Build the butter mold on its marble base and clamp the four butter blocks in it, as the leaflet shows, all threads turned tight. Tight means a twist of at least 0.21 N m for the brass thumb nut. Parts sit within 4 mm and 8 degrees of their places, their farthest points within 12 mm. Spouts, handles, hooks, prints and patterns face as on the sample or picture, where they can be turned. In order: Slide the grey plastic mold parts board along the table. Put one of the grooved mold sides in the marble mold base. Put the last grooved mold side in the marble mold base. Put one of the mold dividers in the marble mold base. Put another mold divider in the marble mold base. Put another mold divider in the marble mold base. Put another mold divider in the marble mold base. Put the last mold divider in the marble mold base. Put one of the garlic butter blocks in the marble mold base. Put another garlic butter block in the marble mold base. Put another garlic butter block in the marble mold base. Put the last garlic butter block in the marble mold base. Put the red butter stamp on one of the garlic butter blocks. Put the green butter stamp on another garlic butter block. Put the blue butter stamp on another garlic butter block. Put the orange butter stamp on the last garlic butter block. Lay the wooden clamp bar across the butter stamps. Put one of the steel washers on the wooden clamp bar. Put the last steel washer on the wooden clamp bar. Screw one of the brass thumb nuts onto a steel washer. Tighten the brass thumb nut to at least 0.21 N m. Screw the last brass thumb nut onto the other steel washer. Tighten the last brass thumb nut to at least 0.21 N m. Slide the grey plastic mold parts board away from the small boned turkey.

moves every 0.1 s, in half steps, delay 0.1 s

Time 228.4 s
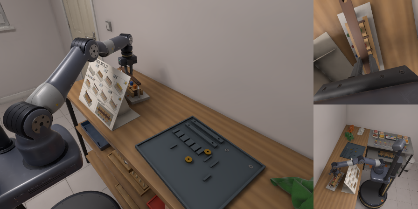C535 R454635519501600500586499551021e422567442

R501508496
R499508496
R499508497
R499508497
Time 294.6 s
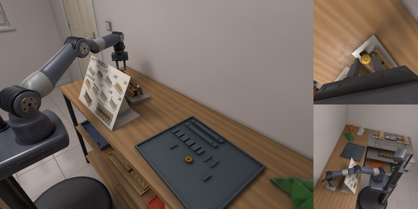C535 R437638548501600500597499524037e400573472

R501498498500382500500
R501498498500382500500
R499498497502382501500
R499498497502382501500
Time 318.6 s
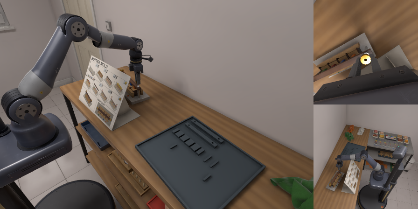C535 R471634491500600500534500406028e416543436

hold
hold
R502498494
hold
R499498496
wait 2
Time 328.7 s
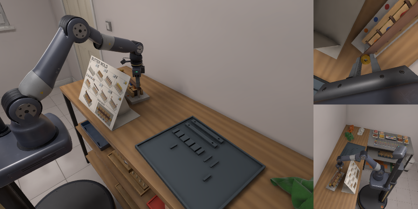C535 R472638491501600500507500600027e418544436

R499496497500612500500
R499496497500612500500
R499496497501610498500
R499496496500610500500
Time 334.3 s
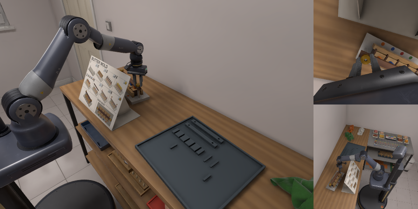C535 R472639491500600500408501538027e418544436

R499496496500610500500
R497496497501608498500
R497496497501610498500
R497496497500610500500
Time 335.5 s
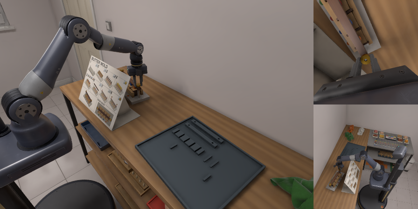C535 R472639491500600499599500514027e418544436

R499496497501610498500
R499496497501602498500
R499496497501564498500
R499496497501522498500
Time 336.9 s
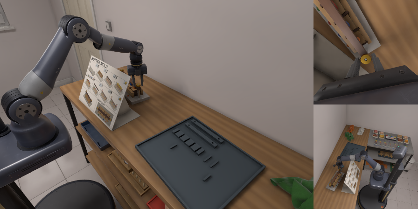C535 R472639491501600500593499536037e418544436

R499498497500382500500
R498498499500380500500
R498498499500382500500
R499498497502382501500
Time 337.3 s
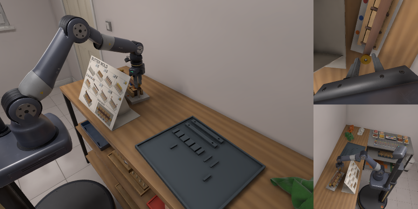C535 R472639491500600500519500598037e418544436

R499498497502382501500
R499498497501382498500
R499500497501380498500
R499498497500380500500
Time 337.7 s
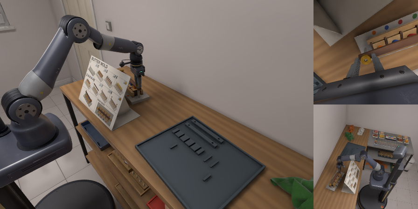C535 R471639491500600501445500584037e418544436

R499498497500380500500
R499498497501380498500
R499498497501380498500
R499498497500382500500
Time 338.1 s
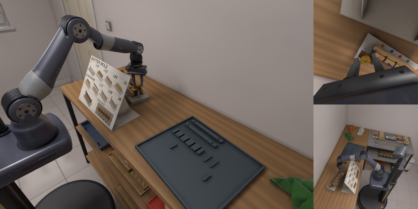C535 R471639491500600501400500509037e418544436

R501498498498382499500
R501498498501382498500
R499498497500380500500
R497498495500380500500
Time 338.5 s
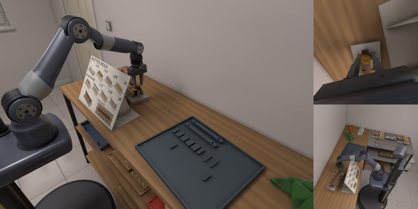C535 R472639491500600500431500428037e418544436

R499500497500382500500
R499498497501382498500
R499498497501382498500
R499498497500390500500
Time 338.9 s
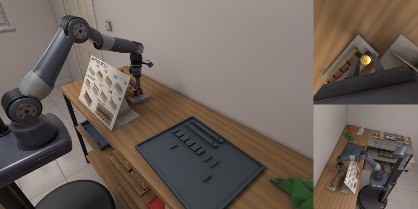C535 R471639490501600500513500401037e418544436

R500498500500430500500
R501498498500476500500
R499498497
hold
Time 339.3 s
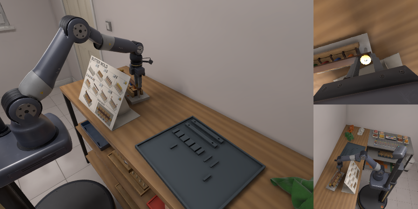C535 R472639491500600499553499415037e418544436

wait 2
R499498497500546500482
R499498497500592500500
R499498497500608500500
R499498497500610500500
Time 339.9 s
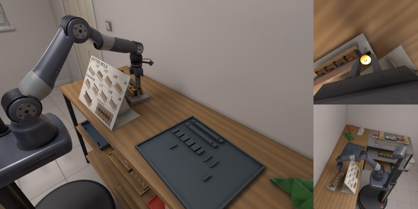C535 R471639491500600499522499402028e418544437

R499498497501610498500
R499498497501610498500
R499498496500612500500
R499498496502612501500
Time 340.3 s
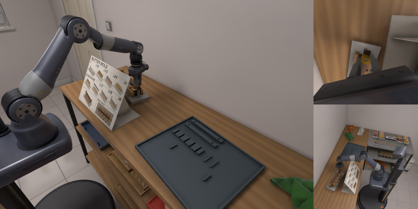C535 R471639491501600499443500418027e418544436

R499498496500610500500
R499498496500610500500
R499498496500612500500
R499498496500612500500
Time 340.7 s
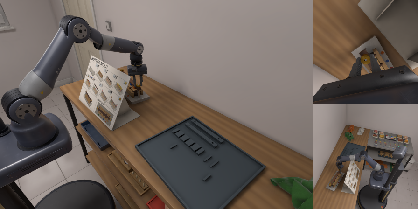C535 R472639491500600500401500486027e418544436

R499498496500612500500
R497498495500610500500
R497498495500612500500
R497496495500612500500
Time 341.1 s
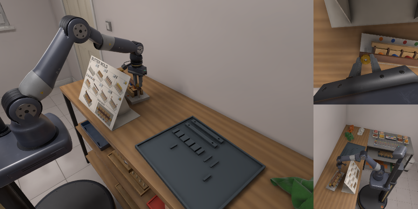C535 R472639491500600500424501565027e418544436

R497496497500612500500
R497496497500610500500
R497496497500608500500
R497496497500610500500
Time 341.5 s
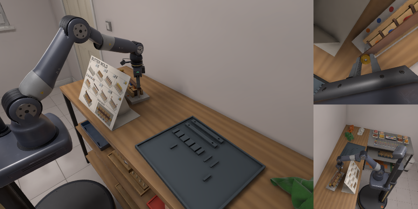C535 R472639491500600500497500600027e418544436

R497496497500612500500
R499496497500610500500
R499496497500610500500
R499496497500610500500
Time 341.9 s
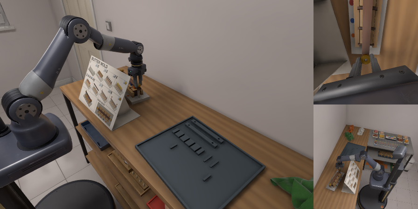C535 R472639491500600499572500570027e418544436

R499496497501612498500
R499496497501610498500
R499496497500610500500
R499496497500604500500
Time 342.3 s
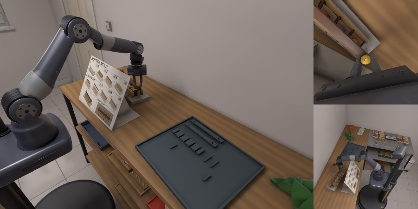C535 R472639491500600500599500484027e418544436

R499496497500564500500
R499496497500524500500
hold
hold
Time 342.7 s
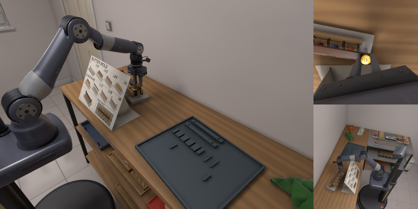C535 R472639491500600500585500447027e418544436

hold
hold
R499494497
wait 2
R499494497501452498510
R499494497501404498500
R499498497500388500500
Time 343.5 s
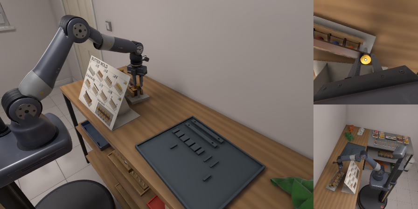C535 R471638491501600500595499469036e418544436

R499502497500388500500
R499500497500388500500
R499498497500388500500
R501498498500386500500
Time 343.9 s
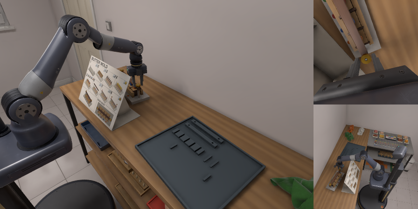C535 R471638491501600500580499560037e417544436

R499500497500388500500
R499500497501388498500
R498498499501390498500
R498498499500388500500
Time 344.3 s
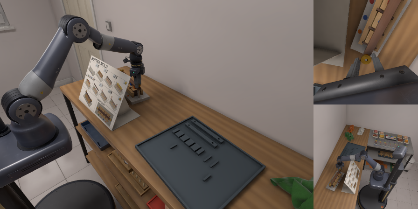C535 R471639491501600500508499600037e417544436

R499498497500388500500
R499498497500386500500
R499498497500388500500
R499498497500388500500
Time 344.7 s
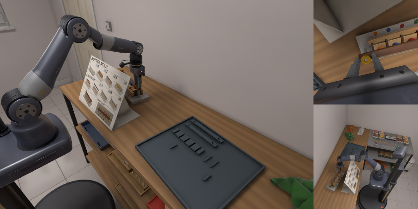C535 R471639491500600500431500572037e418544436

R499498497501386498500
R499498497501388498500
R499498497500396500500
R501498498500436500500
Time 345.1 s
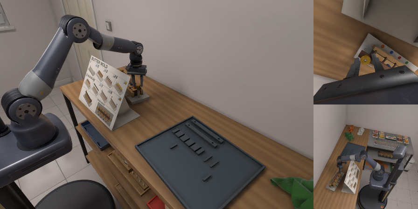C535 R471639491500600500400500498037e418544436

R501498498500476500500
R499498497
hold
hold
hold
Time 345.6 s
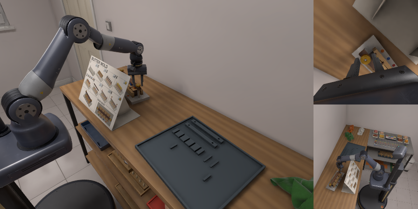C535 R471639491500600500401500487037e418544436

hold
R499500497
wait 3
R499498497500542500482
R499498497500586500500
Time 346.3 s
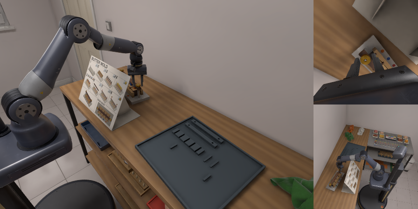C535 R471639491500600500401500488037e418544436

R499498497500602500500
R497498497500602500500
R497498497499602502500
R497498497499602502500
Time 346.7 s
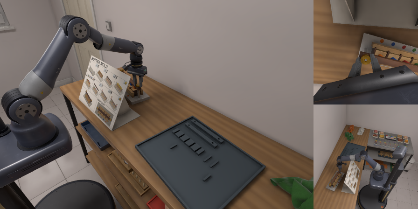C535 R472639491500600500416500554029e418544436

R497498497499602502500
R497498497500602500500
R497498497500600500500
R497498497499602502500
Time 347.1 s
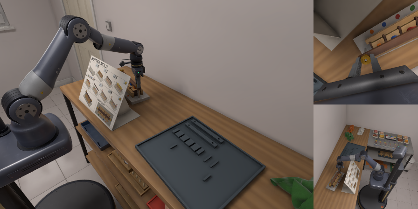C535 R471639491500600500476500597029e418544436

R497498497501600503500
R497498497499602502500
R497498497499602502500
R497498497499602502500
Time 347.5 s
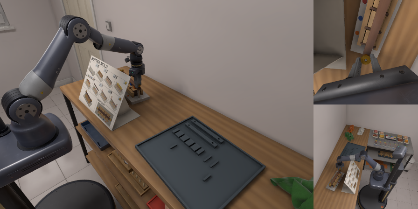C535 R471639491500600500551500586029e418544436

R497496497499602502500
R497496497499602502500
R497496497499602502500
R497496497499602502500
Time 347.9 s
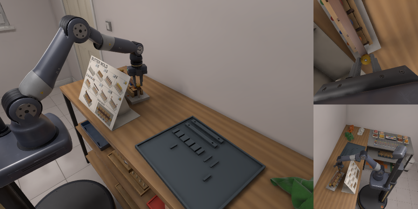C535 R472639491500600500596500527029e418544436

R497496497499602502500
R497496497499594502500
R497498497500560500500
hold
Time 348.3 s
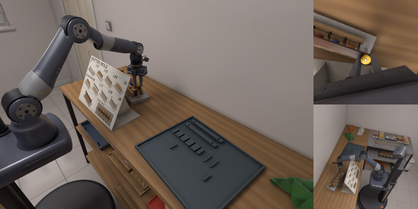C535 R471639491500600500589500455029e418544436

R498498499
hold
R498498499502492501510
R498498499502456501509
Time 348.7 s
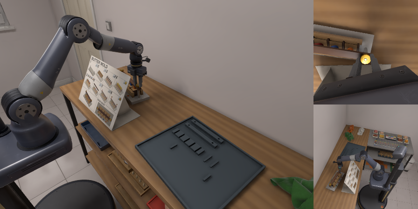C535 R471639490501600500584499446028e418544436

R499498497500416500500
R501498498500396500500
R499498497500394500500
R499500496500396500500
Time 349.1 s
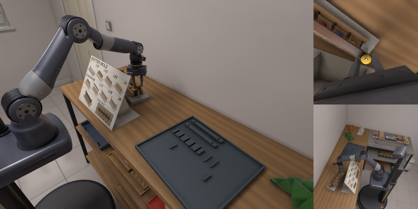C535 R471639491500600500600500497037e418544436

R499500497500394500500
R499498497500392500500
R499498497500394500500
R499498497500394500500
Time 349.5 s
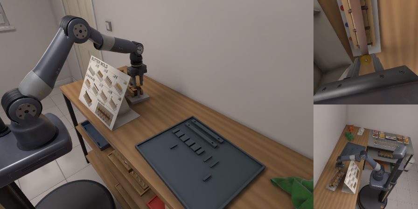C535 R471639491500600500572500569037e418544436

R499498497500400500500
R499498497500438500500
R499498497500478500500
hold
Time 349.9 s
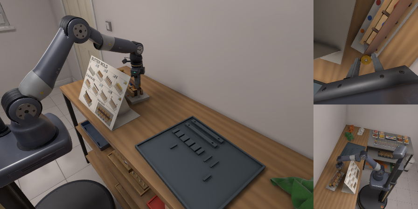C535 R471639491500600499515501599037e418544437

hold
R499498497501546498483
R499498497501590498500
R499498497500606500500
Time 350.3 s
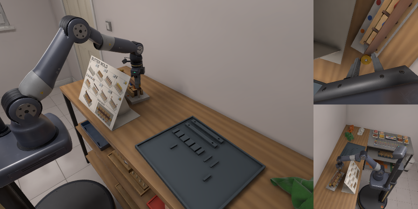C535 R471639491500600499526501597032e418544436

R500498494500604500500
R500498494500606500500
R499498497500500500500
hold
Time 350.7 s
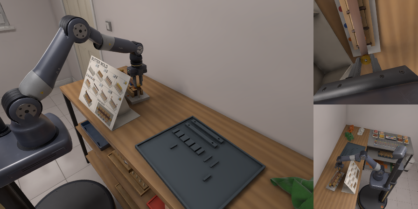C535 R472639491501600500586500551030e418544436

hold
hold
hold
R499498497500500500510
hold
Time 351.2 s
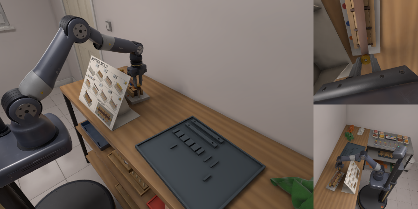C535 R471639491501600500575500566027e418544437

hold
hold
hold
R499486497
R499468497
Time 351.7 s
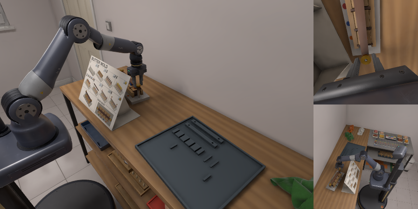C535 R471639491501600499575500566037e417544436

R501440492
R504412482
R510398457500502500500
R516404427
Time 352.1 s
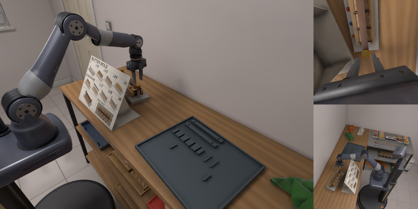C535 R472627489501600499575500566037e415540433

R523426400500502500500
R527456382500502500500
R528482372500504500500
R529500370
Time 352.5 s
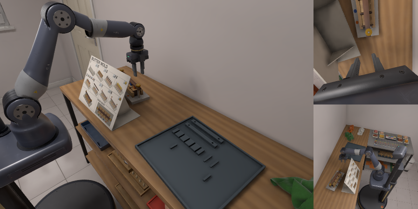C535 R476611470501600500576500565037e412530420

R531514371500502500500
R530522373
R529530375500502500500
R528534379498504499500
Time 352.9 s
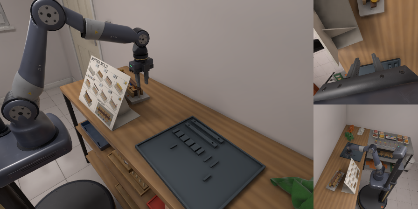C535 R483614442500600500577499563037e412526408

R529538377
R527540376
R528540379500502500500
R528542379500504500500
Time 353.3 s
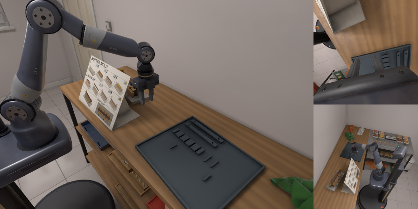C535 R490622415500600500578500562037e416526398

R528542379
R527542381498502499500
R527544381498502499500
R527546382
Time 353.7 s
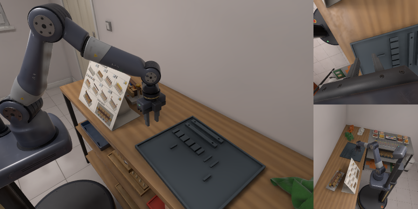C535 R496631388500600500580500561037e423531388

R527548382500502500500
R527550382500504500500
R524554390
R520556401
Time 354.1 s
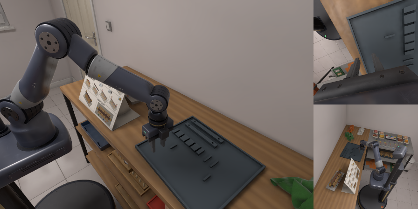C535 R503644359499600501581500559037e434542372

R514550433
R508542465
R502526488
hold
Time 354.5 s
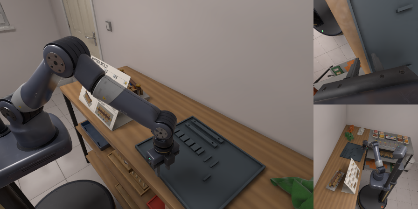C535 R506654347499600501581500559037e439549366

hold
hold
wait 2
R499500504
R498500506
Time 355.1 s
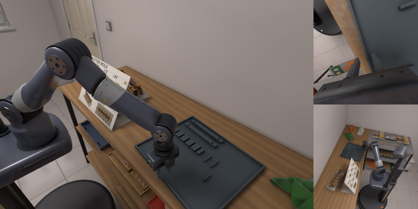C535 R506655347500600500581500559037e439549366

R499498504
hold
hold
R497500501498500499482
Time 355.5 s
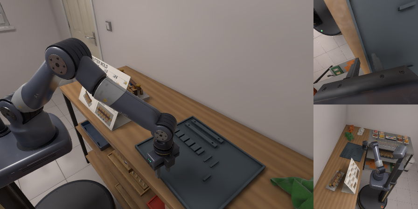C535 R506655347500600500581500559037e439549367

hold
hold
R498498499
hold
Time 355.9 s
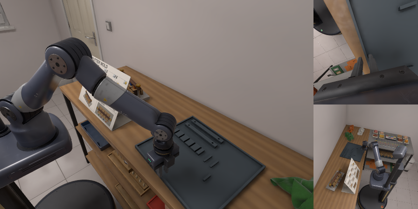C535 R506655347500600499581500559019e439549367

hold
R499500502
R500510500
R499522497
R499530497
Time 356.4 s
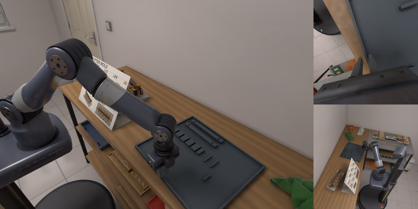C535 R506656347500600499581500559019e439550367

R498534499
R498526499
R497518501
hold
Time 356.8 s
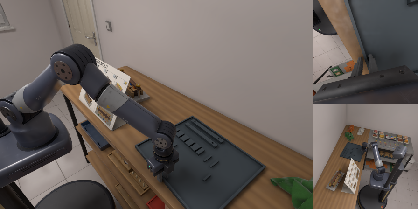C535 R506663347500600499581500559019e442553366

hold
hold
R498498499500500500480
hold
hold
